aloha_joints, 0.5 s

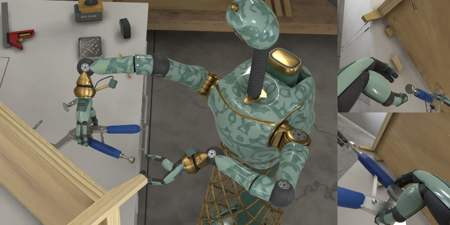R joints 135 7 -46 55 -111 82 111, 491 -272 158, -3 20 -98, 88 47 7, 68, tips 13 0 104, 18 81 106, 3 80 105. L joints 104 31 88 118 44 49 19, 446 -68 153, 34 -94 2, -66 -23 72, 36, tips 12 -15 105, 18 -64 105, 4 -64 105. Torso joints 648. Camera 1119 679 1450, -49 -48 -73, -72 70 2
[1.807, 0.541, 1.531, 2.067, 0.773, 0.852, 0.328, 0.45, 0.012, -0.015, 0.105, 0.018, -0.064, 0.105, 0.004, -0.064, 0.105, 2.361, 0.121, -0.799, 0.955, -1.945, 1.433, 1.932, 0.84, 0.013, 0.000, 0.104, 0.018, 0.081, 0.106, 0.003, 0.080, 0.105, 0.648]

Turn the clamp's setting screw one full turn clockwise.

[1.810, 0.544, 1.531, 2.067, 0.781, 0.849, 0.325, 0.45, 0.012, -0.015, 0.105, 0.018, -0.063, 0.106, 0.004, -0.064, 0.105, 2.361, 0.123, -0.798, 0.943, -1.945, 1.439, 1.932, 0.66, 0.016, 0.036, 0.099, 0.017, 0.057, 0.105, 0.003, 0.068, 0.104, 0.648]
